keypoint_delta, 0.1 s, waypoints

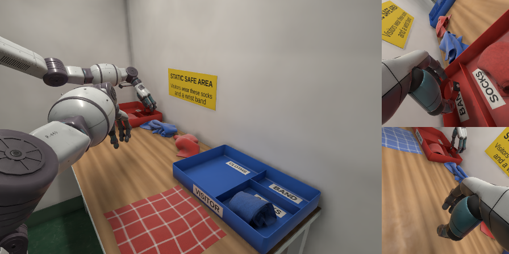R -301 376 805, 0 100 1, 17 -1 99, 42, tips 21 26 153, 30 89 155, 6 89 155. L -282 388 1371, 27 94 19, -66 4 75, 53, tips 21 -21 153, 30 -96 154, 6 -93 154. Base. Camera 477, 0 36 93, 100 -1 0

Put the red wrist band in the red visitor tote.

R500500500499499496500499505t500500500i500501500m500498499 L507523507508499489489501512t501492499i500507499m500501500 B499500500
